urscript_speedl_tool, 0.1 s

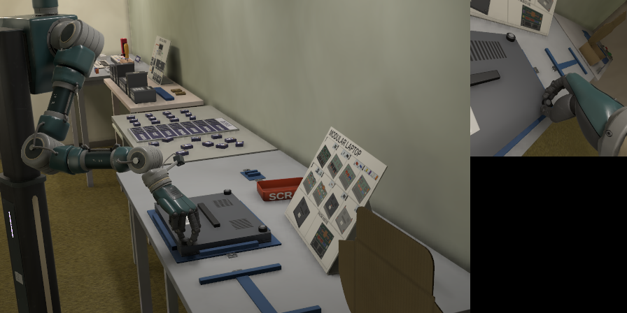R -154 655 1545, 2 100 -1, 77 -2 -63, 17, tips 17 33 124, 24 61 125, 7 67 126, -10 43 55, -22 42 51. Base. Camera 704, -1 28 96, 100 4 0

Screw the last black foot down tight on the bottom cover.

speedl(in_tool([-0.001, 0.000, -0.011, 0.00, 0.00, 0.00]), a=5)
rq_move(202)
set_thumb([0.002, -0.014, 0.000])
set_index([-0.004, 0.013, 0.001])
set_middle([0.000, 0.000, 0.000])
set_ring([0.000, 0.000, 0.000])
set_little([0.000, 0.000, 0.000])
set_base([0.000, 0.000, 0.00])
